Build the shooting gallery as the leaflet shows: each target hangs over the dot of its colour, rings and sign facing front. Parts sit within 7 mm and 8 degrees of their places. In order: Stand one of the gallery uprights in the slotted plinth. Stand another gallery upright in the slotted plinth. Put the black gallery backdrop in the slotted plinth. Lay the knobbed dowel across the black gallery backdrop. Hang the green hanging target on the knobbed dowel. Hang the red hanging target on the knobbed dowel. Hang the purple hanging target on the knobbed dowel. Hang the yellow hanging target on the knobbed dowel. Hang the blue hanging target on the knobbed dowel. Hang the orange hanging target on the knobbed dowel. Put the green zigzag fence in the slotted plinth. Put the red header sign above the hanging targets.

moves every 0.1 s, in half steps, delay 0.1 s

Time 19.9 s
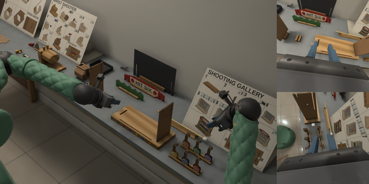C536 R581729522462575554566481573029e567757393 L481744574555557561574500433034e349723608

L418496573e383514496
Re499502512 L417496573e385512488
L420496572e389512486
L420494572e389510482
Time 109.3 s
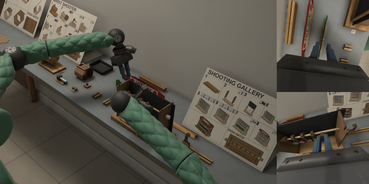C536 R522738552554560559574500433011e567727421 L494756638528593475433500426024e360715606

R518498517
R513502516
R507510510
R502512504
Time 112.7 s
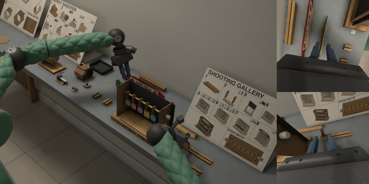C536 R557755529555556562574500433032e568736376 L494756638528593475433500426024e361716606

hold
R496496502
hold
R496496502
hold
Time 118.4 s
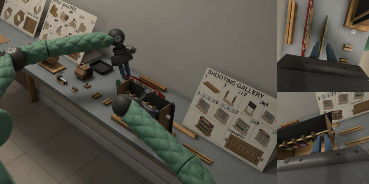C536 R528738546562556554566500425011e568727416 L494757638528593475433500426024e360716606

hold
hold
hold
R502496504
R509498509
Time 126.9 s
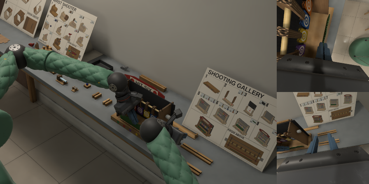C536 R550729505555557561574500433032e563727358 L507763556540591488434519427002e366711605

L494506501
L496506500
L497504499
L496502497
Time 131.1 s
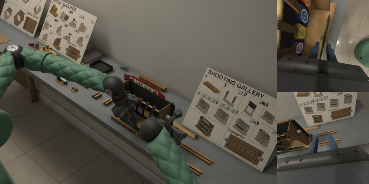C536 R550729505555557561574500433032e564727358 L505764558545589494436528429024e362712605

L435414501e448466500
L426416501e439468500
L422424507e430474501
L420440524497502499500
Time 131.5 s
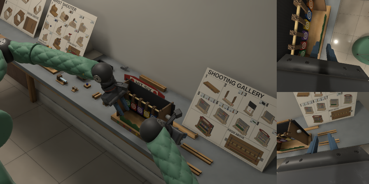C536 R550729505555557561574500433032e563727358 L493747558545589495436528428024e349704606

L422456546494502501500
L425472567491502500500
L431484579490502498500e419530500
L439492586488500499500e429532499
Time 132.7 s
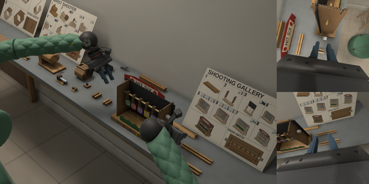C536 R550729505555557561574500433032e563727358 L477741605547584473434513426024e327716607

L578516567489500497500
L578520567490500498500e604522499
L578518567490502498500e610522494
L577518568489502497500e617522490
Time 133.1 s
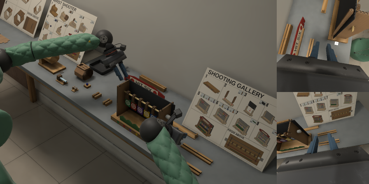C536 R550729505555557561574500433032e563727358 L494745620548580465434508425024e345720608

L577518568489500497500
L575518565490500498500
L568522557492500498500
L552534543494500497500
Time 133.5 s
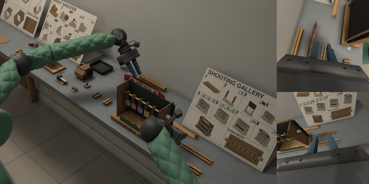C536 R550729505555557561574500432032e563727357 L510750635549576458433502426024e369724605

L530540527
L512534514500498500500
L503520505500498500500
hold
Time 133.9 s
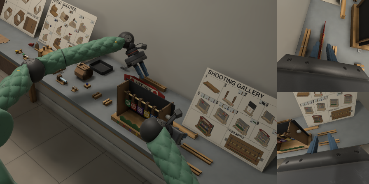C536 R550729505555557561574500433032e563726358 L518758642549574455433500426024e381728602

hold
L497498499
hold
hold
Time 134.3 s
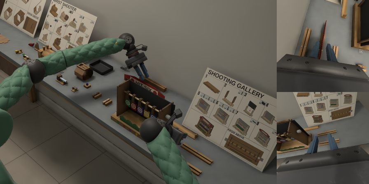C536 R550729505555557561574500433032e563726357 L519759642550574455433500426024e382729602

L497504499
L496512497
L496524497
L497532499
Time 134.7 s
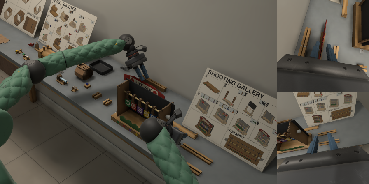C536 R550729505555557561574500433032e563726357 L519761642550574455433500426024e382730602

L497532499
L497526499
L497520499
L496516497
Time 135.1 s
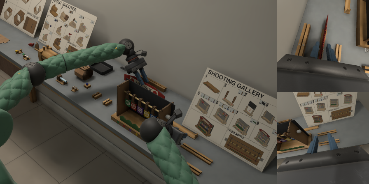C536 R550729505555557561574500433032e563726358 L519768642550574455433500426024e381733602

hold
hold
hold
L497496499499500498476
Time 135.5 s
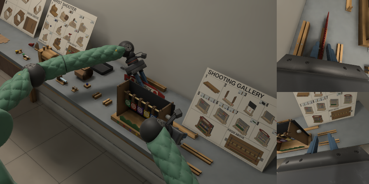C536 R550729505555557561574500433032e563726357 L519770642550574455433500426024e381735602

hold
hold
hold
hold
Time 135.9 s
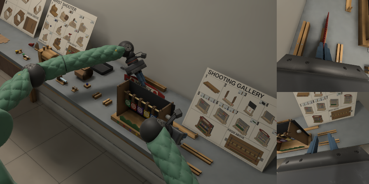C536 R550729505555557561574500433032e563726357 L519770642550574455433500426002e381735602

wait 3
L497488499
L497474499
L497454495
L496436488
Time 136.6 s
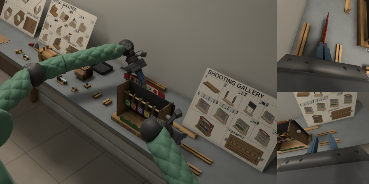C536 R550729505555557561574500433032e563726357 L519767642550574455433500426002e381734602

L494418476
L495406464e505458497
L493400456e499450498
L491398453e504456498
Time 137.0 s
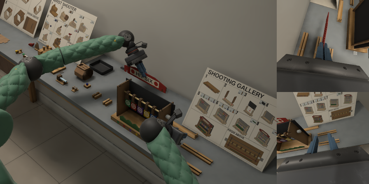C536 R550729505555557561574500433032e563727357 L518750636550574455433500426002e379726603

L492398450
L493404449
L494400446
L492408441
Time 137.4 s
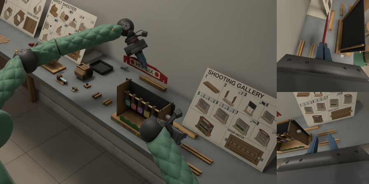C536 R550729505555557561574500433032e563727358 L517729625550574455433500426002e375716603

L488422427
L488436413
L489458402e489484501
L488476396e488486502
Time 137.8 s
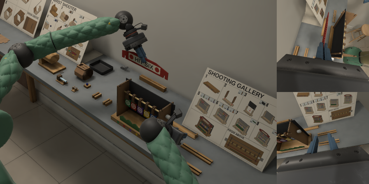C536 R550729505555557561574500433032e563727358 L516714609550574455433500426002e370709603

L488488391
L486496392
L486500392
L488500391
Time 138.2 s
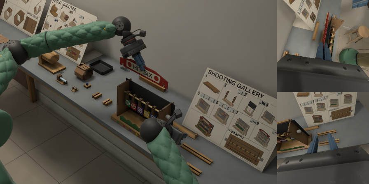C536 R550729505555557561574500433032e563727358 L514713586550574455433500426002e365706604

L488498396
L489500402e505492497
L490510421
L492518446
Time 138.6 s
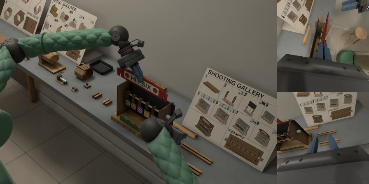C536 R550729505555557561574500433032e563727358 L512714565550574455433500426002e363704604

L493524474
L495522491
L497512499
hold
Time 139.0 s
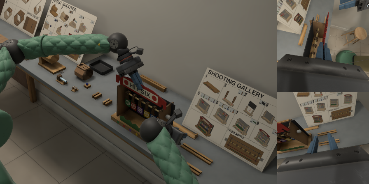C536 R550729505555557561574500433032e564727358 L512719560550574455433500426002e362705604

hold
hold
hold
L496500500
L495504498
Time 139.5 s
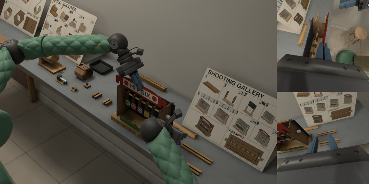C536 R550729505555557561574500433032e563727358 L512719560550574455433500426002e362705604

L495506498
L496508500
L497508499
L497508499
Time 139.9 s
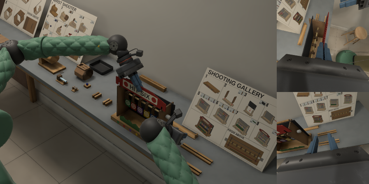C536 R550729505555557561574500433032e563727358 L511720559550574455433500426002e362706604

L497508499
L496510502
L498510501
L497508499
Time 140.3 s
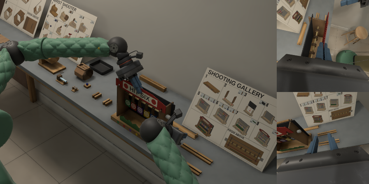C536 R550729505555557561574500433032e563727358 L511723559550574455433500426002e361707605

L496508497
L496508500
L496508500
L497508499
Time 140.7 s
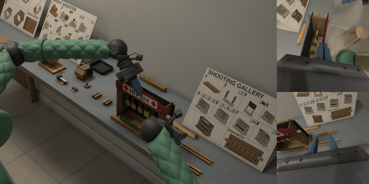C536 R550729505555557561574500433032e563727358 L511726559550574455433500426002e361709605

L497508499
L497506499
hold
hold
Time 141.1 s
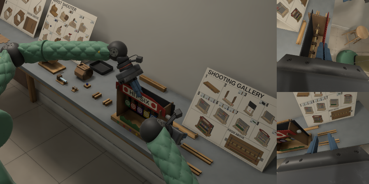C536 R550729505555557561574500433032e563727358 L511728559550574455433500426002e361710605

hold
L497498499500502500522
hold
L497498499500500500500
hold
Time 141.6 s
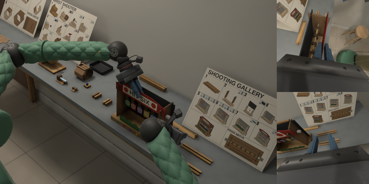C536 R550729505555557561574500433032e563727358 L511728559550574454432500426021e361710605

L492492502
L488484507
L479470516e493490499
L468454526
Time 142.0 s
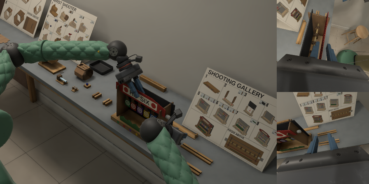C536 R550729505555557561574500433032e563727358 L510727560550574455433500426024e360710605

L451438531
L430432530
L414432525
L404434519
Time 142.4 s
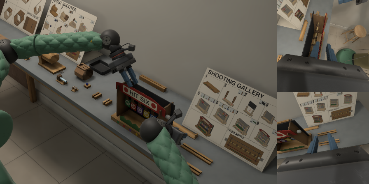C536 R550729505555557561574500433032e564727358 L501716566550574455433500426024e351706606

L412444513e436488500
L421450510
L438462508
L458474506
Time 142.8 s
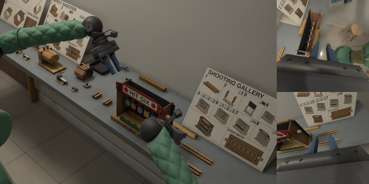C536 R550729505555557561574500433032e563727358 L483704569550574455433500426024e336702605

L477484503
hold
hold
hold
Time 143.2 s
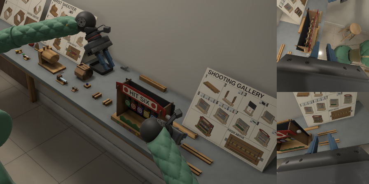C536 R550729505555557561574500433032e563727358 L477700570550574455433500426024e331702605

hold
hold
hold
hold
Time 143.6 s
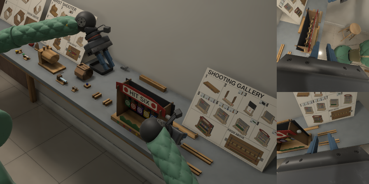C536 R550729505555557561574500433032e563727358 L477700570550574455433500426024e331702605

hold
hold
hold
hold
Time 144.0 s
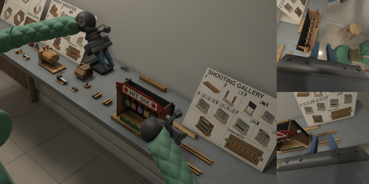C536 R550729505555557561574500433032e563727358 L477700570550574455433500426024e331702605

done
